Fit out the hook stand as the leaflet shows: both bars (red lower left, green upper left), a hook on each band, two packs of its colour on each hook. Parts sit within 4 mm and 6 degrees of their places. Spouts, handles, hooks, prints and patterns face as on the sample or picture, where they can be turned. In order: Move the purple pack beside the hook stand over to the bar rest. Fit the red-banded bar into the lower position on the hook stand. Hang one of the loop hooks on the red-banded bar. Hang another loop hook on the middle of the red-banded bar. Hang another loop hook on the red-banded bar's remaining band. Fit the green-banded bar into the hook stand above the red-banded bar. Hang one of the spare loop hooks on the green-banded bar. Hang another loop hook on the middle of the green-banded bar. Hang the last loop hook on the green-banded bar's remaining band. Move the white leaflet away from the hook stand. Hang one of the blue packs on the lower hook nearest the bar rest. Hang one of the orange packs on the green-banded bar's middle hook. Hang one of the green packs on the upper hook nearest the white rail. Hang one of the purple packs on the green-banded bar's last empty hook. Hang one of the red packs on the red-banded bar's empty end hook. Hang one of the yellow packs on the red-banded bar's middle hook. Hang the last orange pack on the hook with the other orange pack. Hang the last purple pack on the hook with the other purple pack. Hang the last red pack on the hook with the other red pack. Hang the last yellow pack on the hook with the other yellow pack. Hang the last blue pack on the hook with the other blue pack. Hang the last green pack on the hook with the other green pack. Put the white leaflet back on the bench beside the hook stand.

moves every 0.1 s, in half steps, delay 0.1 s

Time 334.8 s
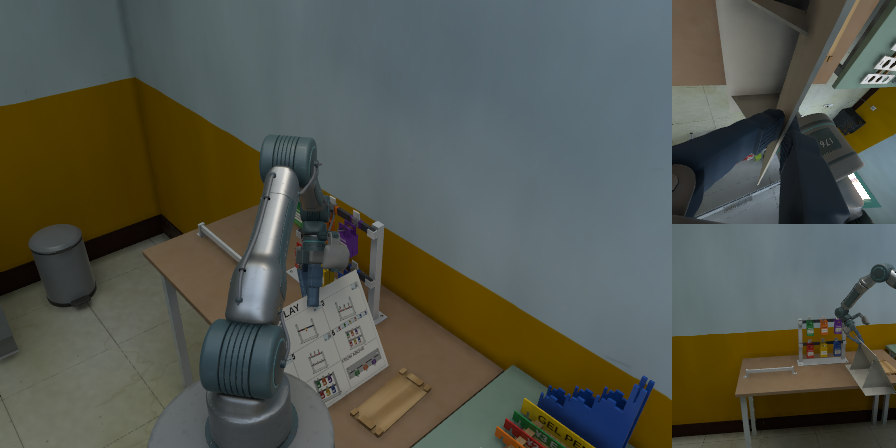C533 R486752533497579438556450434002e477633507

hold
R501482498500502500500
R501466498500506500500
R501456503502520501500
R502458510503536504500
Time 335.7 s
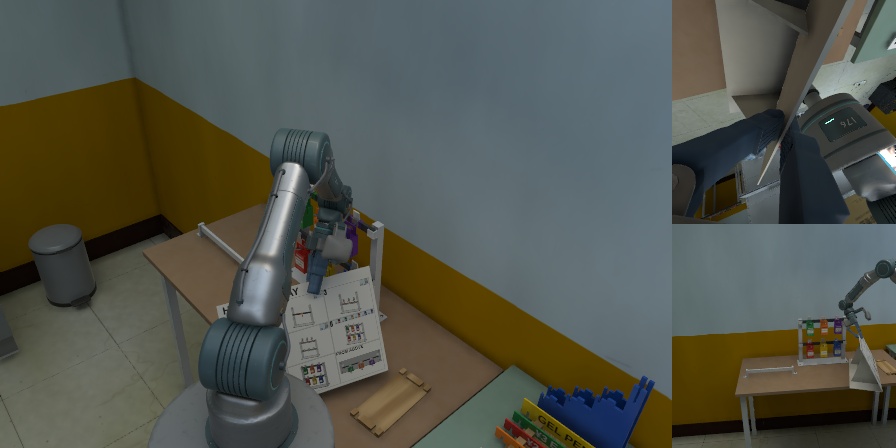C533 R486743537475581447530454416002e485628502

R511492532502562500500
R515496535500562500500
R516498537498562500500
R516498537499562503500
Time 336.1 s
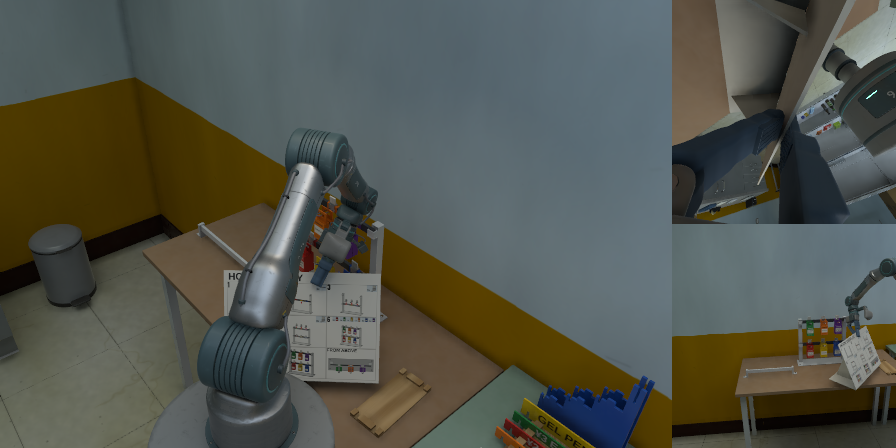C533 R489742545455582466489456411002e493627499

R518500538498562505500
R520504539497562507500
R520510538493558508500
R519514532493552507500
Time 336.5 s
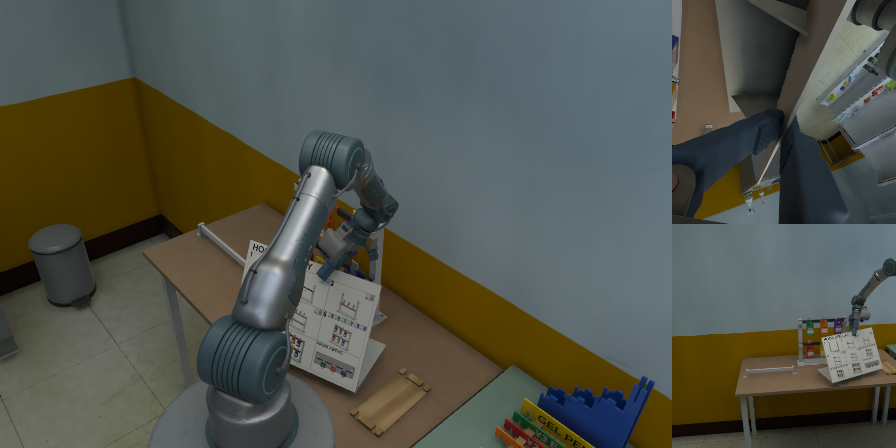C533 R492743553442580489451454425002e500627496

R513518523495538504500
R507518511497524501500
R503510504
R502502501499502502500
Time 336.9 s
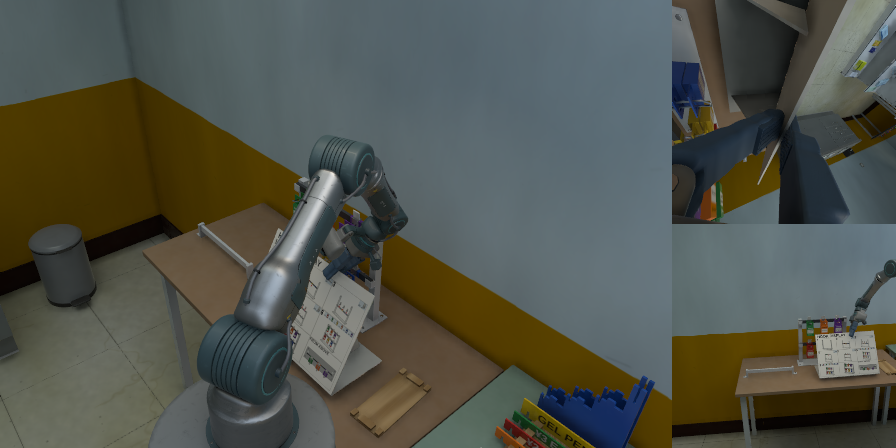C533 R495747559438579504433450445002e504630496

hold
hold
hold
hold
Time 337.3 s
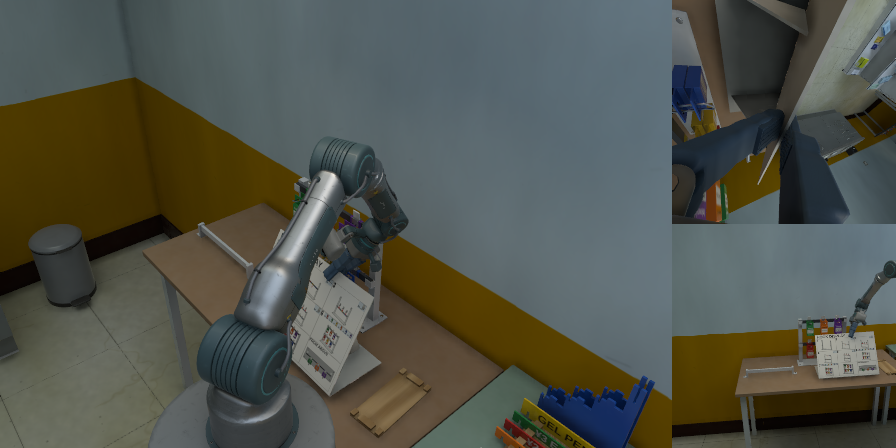C533 R496748559438579504433450445002e504630496

hold
R497496496
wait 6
R498498499
R498502499501502503500
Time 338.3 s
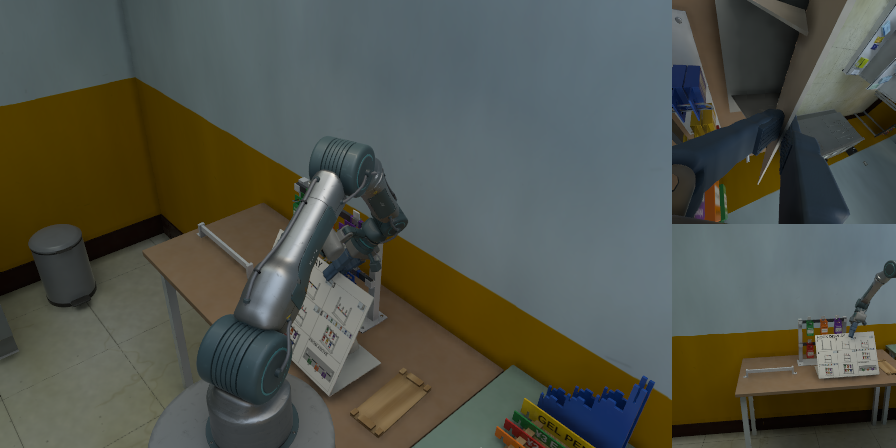C533 R495748559438579504433450445002e504630496

R499506497
R502508496
R501508498
R499508497
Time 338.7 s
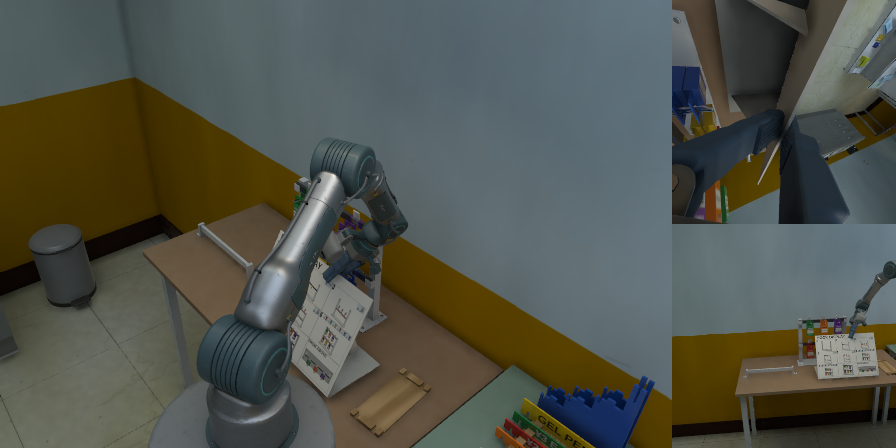C533 R495750559438578505433450446002e504631496

R499508497
R499508497
R499506497
R499506497
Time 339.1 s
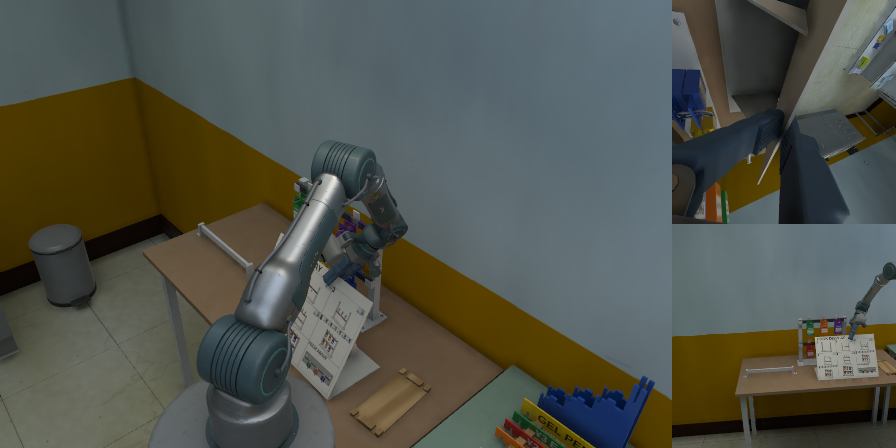C533 R495752560438578505433450446002e505633497

R499496497
hold
hold
hold
